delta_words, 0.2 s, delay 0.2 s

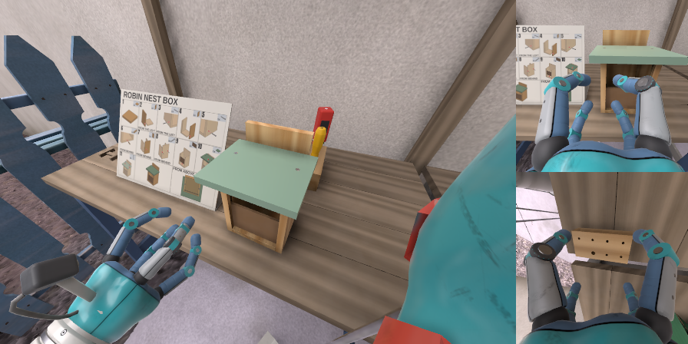R 384 305 111, -11 97 -23, 92 19 34, 108, tips 0 -61 123, 61 0 123, 0 61 123, -60 0 123. L -122 232 155, 39 0 92, 65 -71 -27, 46, tips 0 30 123, 30 0 123, 0 -29 123, -29 0 123. Base. Head -42 38. Camera 1250, 0 62 79, 100 0 0

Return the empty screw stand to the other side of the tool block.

R left 2 down 17 near 4 tipaway 4 tipright 1 close 1t500500500i500500500m500500500r500500500 L right 0 open 1t500500500i500500500m500499500r499500500 B500500500
